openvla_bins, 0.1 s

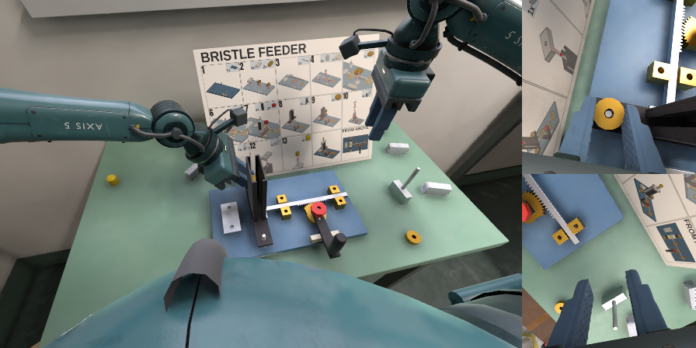R 217 -90 434, 0 65 76, 14 -76 64, 32. L -26 11 509, 56 44 70, 21 75 -63, 26. Base. Head -12 50. Camera 1256, 0 -64 -76

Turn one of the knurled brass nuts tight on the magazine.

128 128 128 128 128 128 75 128 128 128 128 129 129 0 128 128 128 128 128
